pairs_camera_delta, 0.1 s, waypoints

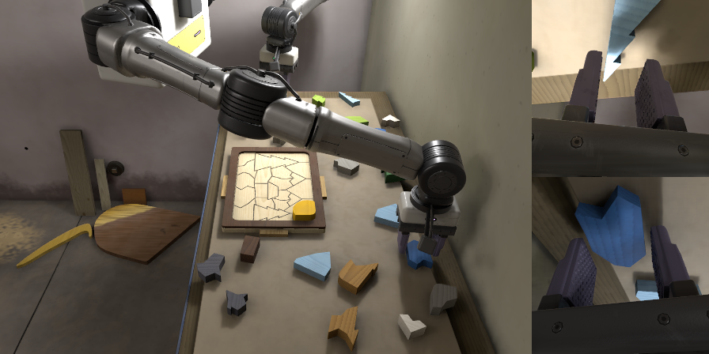R 285 124 852, 0 79 61, -99 -7 10, 49. L 35 -262 1283, 0 79 61, -95 -19 25, 32. Base. Camera 653, 0 -79 -61

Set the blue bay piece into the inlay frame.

R: position x=+0 y=+0 z=+0 rotation rx=+0.3 ry=-0.5 rz=-0.5 grip=-16 | L: position x=+0 y=+0 z=+0 rotation rx=+0.1 ry=-0.3 rz=-0.1 | base forward=+0 left=+0 turn_left=+0.0
